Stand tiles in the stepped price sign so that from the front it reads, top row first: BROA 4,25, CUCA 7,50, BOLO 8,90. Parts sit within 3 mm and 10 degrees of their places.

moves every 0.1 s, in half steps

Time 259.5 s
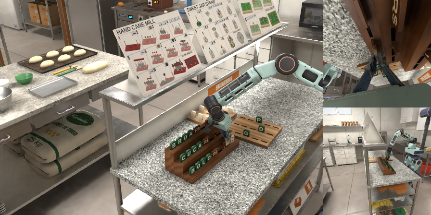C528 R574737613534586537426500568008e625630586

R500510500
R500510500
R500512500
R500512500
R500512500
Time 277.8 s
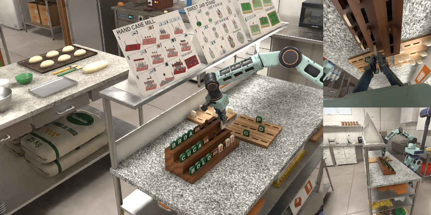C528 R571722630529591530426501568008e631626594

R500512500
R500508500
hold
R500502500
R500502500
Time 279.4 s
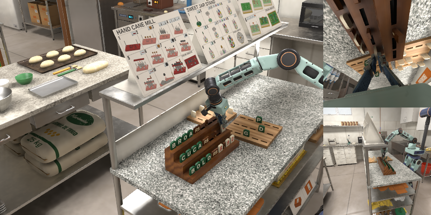C528 R571728631528591530426500567008e630628595

R500512500
R500508500
hold
hold
R500502500500500500510
R500502500500500500506
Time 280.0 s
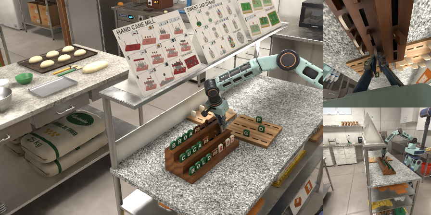C528 R571730631528591531426500567008e630629595

hold
hold
R500492500
R500476500
R500456500
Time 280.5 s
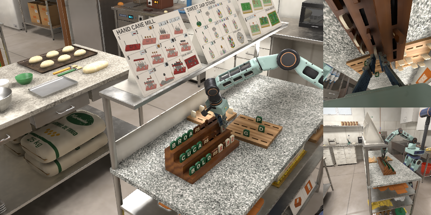C528 R571728631528591531426500567014e630628595

R499434501500498500500e517472498
R498434513500486500500e522468504
R497462532499464501500
R495490548497448503500
R493502552496442501500
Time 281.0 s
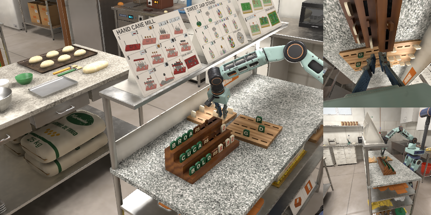C528 R570716635522591535415500553014e637620597

R492508551496440501500
R492510551496440501500
R493510549496442501500e542494540
R494508551496442501500
R494510551496440501500
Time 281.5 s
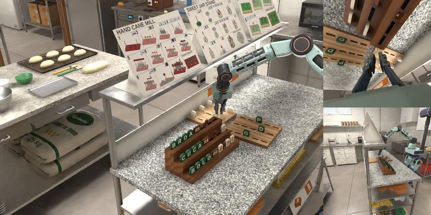C528 R568718651498593536400501494014e647617606

R493516549496442501500
R493524549494440500500
R494530551496440498500
R494532551497442500500e532548557
R493536546497444500500e530558557
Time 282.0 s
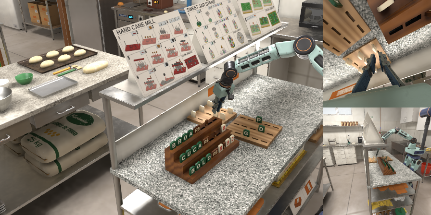C528 R567725664481595526419500441014e657625620

R495540537499458499500
R497542521499476499500
R500536506500490500500
R501524501
R500514500
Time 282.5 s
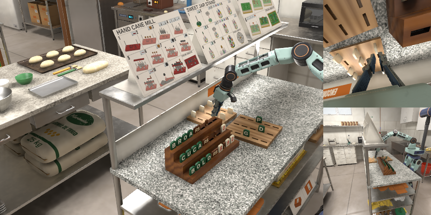C528 R566734669477595520434500425014e658635626

hold
hold
hold
R500508500500500500511
R500518500
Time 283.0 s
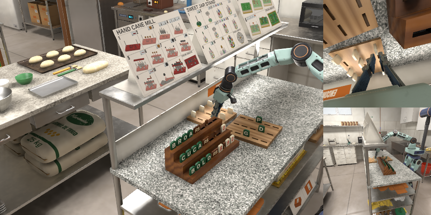C528 R566737669477595520433500425020e658635626

R500528500
R500532500
R503528500
R500520500
R500510500
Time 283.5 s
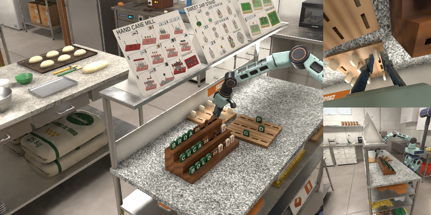C528 R566744669477595521433500425025e656639627

R500504500
R500502500
hold
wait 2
R500500500500500500475
hold
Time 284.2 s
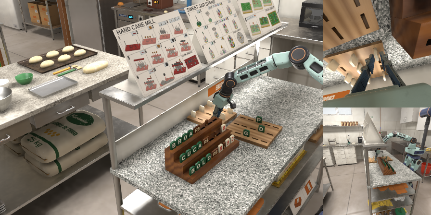C528 R566744669477595521433500425017e656639627

hold
hold
hold
hold
R500490500
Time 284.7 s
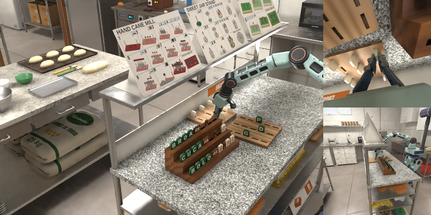C528 R566744669477595521433500425008e656639627

R500474500
R500454497500502500500e511478498
R500434494500506500500e512466492
R501422483500518500500e504450478
R499416463499536499500e491438460
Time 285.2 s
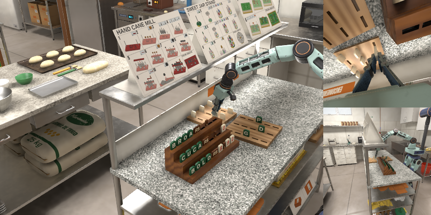C528 R566730668478595522429500430008e658631625

R497418449499548499500e480436448
R496420442499554499500e475442442
R498436440499558499500e470456443
R498462438499562499500e462474448
R496486439500562497500e459490454
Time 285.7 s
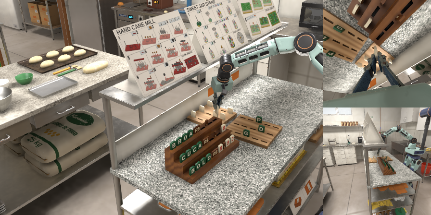C528 R565711650494595530402500480008e651617610

R496496436500564497500
R496498436500564500500
R499498436500562500500
R498498438500562500500
R496500436500564500500
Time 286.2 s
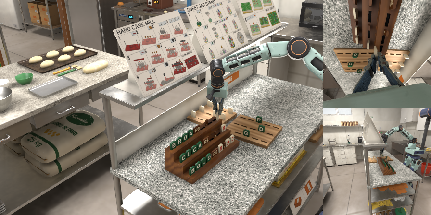C528 R564711633512595528408500539008e640618599

R498508438499560499500e464524475
R499522445499552499500e468530486
R499536463500536500500
R499546484500516500500
R500544497
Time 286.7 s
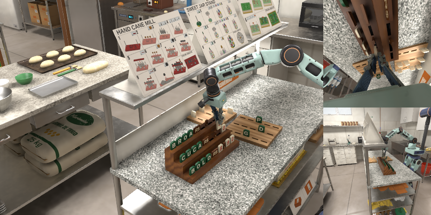C528 R564719623521595523426500568008e632624594

R500536503
R500524500
R500516500
R500510500
R500506500
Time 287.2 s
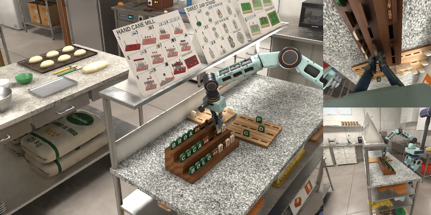C528 R564724623521595522426500567008e631627595

hold
R500502500
hold
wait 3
R500502500
R501504501
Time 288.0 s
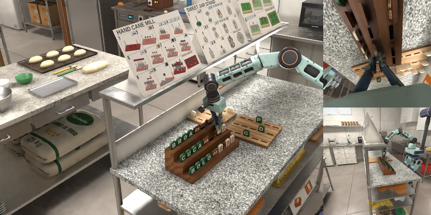C528 R564725623521595523426500567008e631627595

R501506501
R500508500
R500510500
R500512500
R500512500
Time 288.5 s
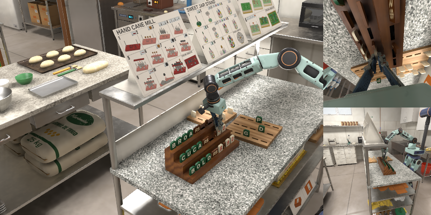C528 R564727623521595523426500567008e630628595

R500512500
R500512500
R500508500
R500504500
hold
hold
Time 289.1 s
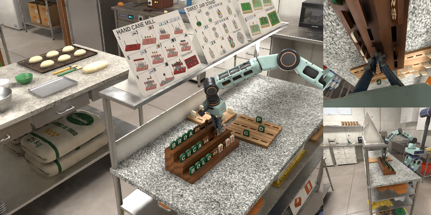C528 R564730623521595523426500567008e630629595

R500500500500500500510
R500500500500500500506
hold
hold
R500492500
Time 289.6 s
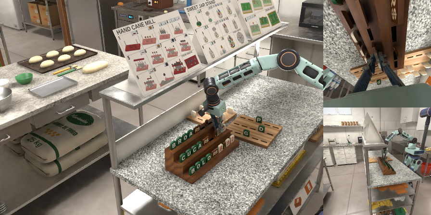C528 R564730623521595523426500567014e630629595

R500478500
R500456500
R500434500
R506434519500490500500e525470507
R520460552500470500500
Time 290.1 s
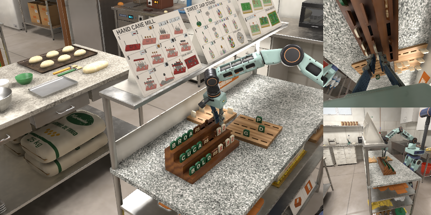C528 R565717624520595523424500565014e633623595

R532490581500456500500
R535508590500448500500
R535514592500446500500
R535516592500446500500e553492550
R535516592500446500500e555496553
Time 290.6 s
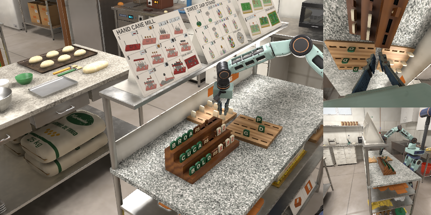C528 R574718648507595530403500523014e647617606

R535516592500448500500e555500550
R535516590500448500500e555506550
R535518590500446500500e558512550
R535516592501446501500e560520551
R533514591501446501500e560528551
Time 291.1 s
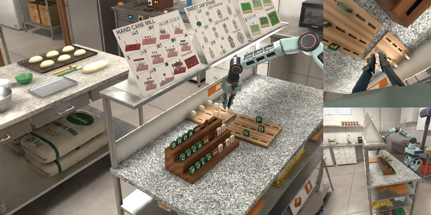C528 R583722671494595529403500478014e662620620

R536516591501446501500e559538554
R535516592501446501500e557550554
R534520588500448500500e550558549
R530524578500454500500e537562542
R522530558501466501500e525556531
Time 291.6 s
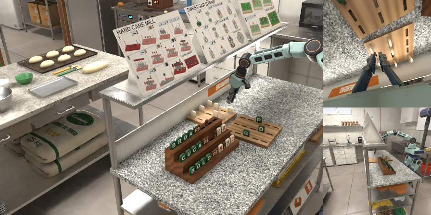C528 R593728697479595521427500431014e676634634

R511538530503482500500e510540518
R502536509
R500526500
R500514500
hold
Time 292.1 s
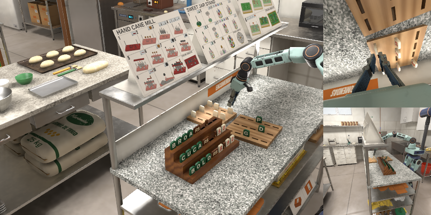C528 R594736701477595521433500426014e677641637

hold
hold
R500508500500500500511
R501518499
R500526500
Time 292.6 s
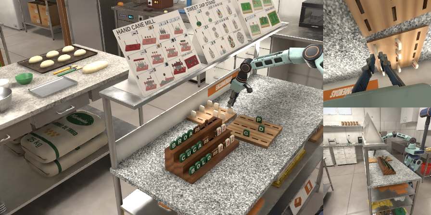C528 R594738701477595521433500426022e676642637

R500530500
R500526500
R500518500
R500510500
R500506500
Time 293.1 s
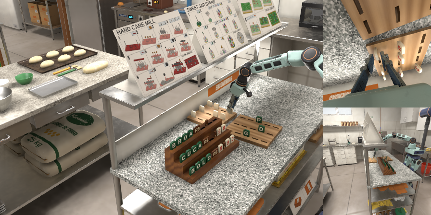C528 R594743701478595521433500426025e676645637

hold
hold
R500500500500500500475
hold
hold
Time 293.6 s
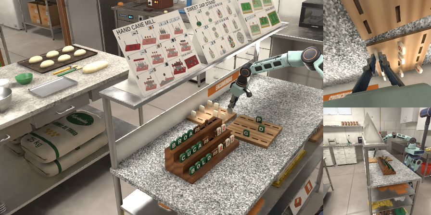C528 R594744701477595521433500426008e676645638

hold
hold
hold
R500498500
R500484500
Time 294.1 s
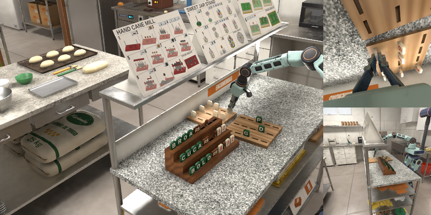C528 R594743701478595521433500426008e676645638

R499466499
R499442496
R495428488500504500500
R482434459499522499500e493444474
R466448426497538500500e474434462
